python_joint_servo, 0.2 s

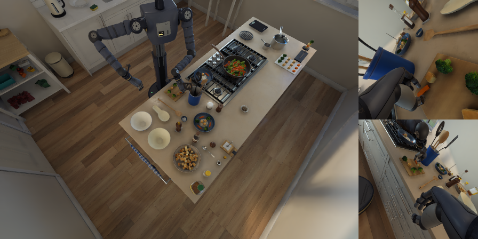R joints 32 91 -68 112 113 -28 -58, 370 -365 1029, 0 0 -100, 57 82 0, 16, tips 15 31 124, 21 62 125, 4 63 125, -13 63 122, -27 65 109. L joints 28 6 -58 86 -12 -88 55, 514 27 944, -2 24 -97, -100 -7 0, 10, tips 15 -29 124, 15 -65 125, 7 -43 74, -10 -40 66, -21 -39 59. Torso joints 906. Base. Camera 1322 -398 2210, -38 19 -91, 39 92 3
right.servo_j([0.555, 1.587, -1.186, 1.962, 1.973, -0.495, -1.012])
right.gripper.move(0.016)
right.move_thumb(0.015, 0.031, 0.124)
right.move_index(0.021, 0.062, 0.125)
right.move_middle(0.004, 0.063, 0.125)
right.move_ring(-0.013, 0.063, 0.122)
right.move_little(-0.027, 0.065, 0.109)
left.servo_j([0.490, 0.100, -1.008, 1.499, -0.206, -1.537, 0.954])
left.gripper.move(0.010)
left.move_thumb(0.015, -0.029, 0.124)
left.move_index(0.015, -0.065, 0.125)
left.move_middle(0.007, -0.043, 0.074)
left.move_ring(-0.010, -0.040, 0.066)
left.move_little(-0.021, -0.039, 0.059)
torso.move(0.906)
base.move(0.000, 0.000, 0.000)

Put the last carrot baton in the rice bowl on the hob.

right.servo_j([0.556, 1.587, -1.186, 1.964, 1.970, -0.495, -1.010])
right.move_thumb(0.015, 0.032, 0.124)
left.servo_j([0.486, 0.101, -1.009, 1.490, -0.209, -1.524, 0.959])
